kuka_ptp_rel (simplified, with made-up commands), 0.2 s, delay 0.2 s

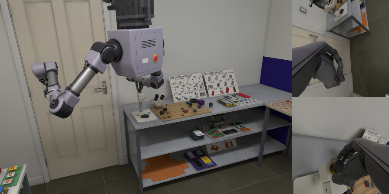R joints 12 22 82 -14 -83 72, 478 -528 1037, -1 -1 -100, 27 -96 1, 44, tips 15 17 124, 23 76 125, 5 76 125, -11 40 62, -27 38 56. L joints 11 43 126 65 -96 -61, 459 350 1212, 34 25 -91, -10 97 23, 0, tips 15 -40 108, 21 -51 109, 5 -44 68, -12 -41 61, -27 -38 55. Torso joints 762. Base. Camera -845 940 1639, 61 -72 -33, -77 -63 -5

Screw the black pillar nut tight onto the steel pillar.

R: PTP_REL {A1 -4.43, A2 7.07, A3 2.68, A4 16.71, A5 10.65, A6 -20.21}
R: GRIP(43.8)
